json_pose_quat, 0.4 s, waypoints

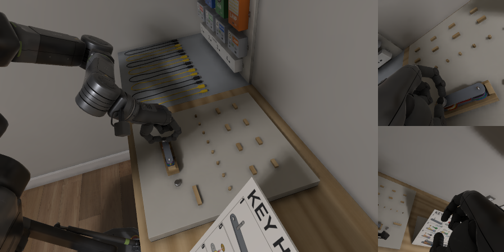R 298 46 563, 0 0 -100, 100 0 0, 11, tips 18 29 106, 17 65 108, 6 44 74, -10 40 66, -21 39 60. L 351 215 69, 0 0 -100, -90 -43 0, 1, tips 12 -36 106, 25 -58 108, 7 -45 70, -10 -42 62, -22 -41 56. Base. Camera 472 -204 533, -8 71 -70, 99 -1 -12
{"right": {"position": [0.298, 0.046, 0.563], "rotation": [0.001, 0.707, 0.707, -0.002], "gripper": 0.011, "thumb": [0.018, 0.029, 0.106], "index": [0.017, 0.065, 0.108], "middle": [0.006, 0.044, 0.074], "ring": [-0.010, 0.040, 0.066], "little": [-0.021, 0.039, 0.060]}, "left": {"position": [0.351, 0.215, 0.069], "rotation": [0.001, 0.846, -0.533, 0.000], "gripper": 0.001, "thumb": [0.012, -0.036, 0.106], "index": [0.025, -0.058, 0.108], "middle": [0.007, -0.045, 0.070], "ring": [-0.010, -0.042, 0.062], "little": [-0.022, -0.041, 0.056]}, "base": [0.000, 0.000, 0.000]}

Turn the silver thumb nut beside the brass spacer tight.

{"right": {"rotation": [0.000, 0.707, 0.707, 0.000], "gripper": 0.012, "thumb": [0.018, 0.028, 0.106], "middle": [0.006, 0.044, 0.075], "ring": [-0.010, 0.041, 0.066], "little": [-0.020, 0.039, 0.060]}, "left": {"position": [0.352, 0.216, 0.068], "rotation": [-0.002, 0.845, -0.534, 0.001], "gripper": 0.003, "thumb": [0.007, -0.035, 0.106], "index": [0.029, -0.060, 0.108], "middle": [0.007, -0.045, 0.069], "ring": [-0.010, -0.042, 0.063], "little": [-0.021, -0.041, 0.055]}}
